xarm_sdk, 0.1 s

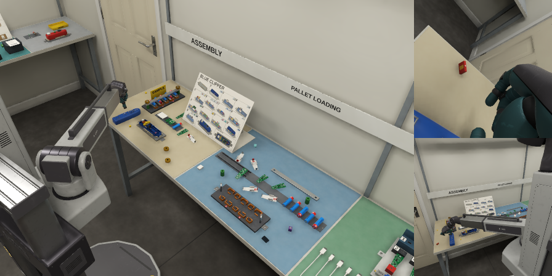R 702 444 889, 23 -10 -97, 41 91 0, 16, tips 17 24 104, 17 72 105, 7 37 87, -9 31 78, -18 32 70. Base. Camera -373 -975 2065, 61 45 -65, 59 -81 -1
arm.set_servo_cartesian([701.6, 444.1, 889.0, -180.0, 14.8, 155.9])
arm.set_gripper_position(145)
arm.move_thumb(17.3, 23.6, 104.0)
arm.move_index(16.9, 72.3, 105.1)
arm.move_middle(6.7, 36.6, 86.5)
arm.move_ring(-8.6, 31.3, 78.2)
arm.move_little(-18.5, 32.3, 70.4)
base.move(0.0, 0.0, 0.0)

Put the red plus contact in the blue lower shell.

arm.set_servo_cartesian([706.7, 497.6, 883.8, -180.3, 17.6, 173.3])
arm.set_gripper_position(148)
arm.move_thumb(16.4, 23.3, 104.0)
arm.move_index(17.0, 71.9, 105.2)
arm.move_middle(6.7, 36.4, 86.1)
arm.move_ring(-8.5, 31.5, 77.0)
arm.move_little(-18.4, 32.3, 70.9)
base.move(-0.1, 0.1, 0.0)
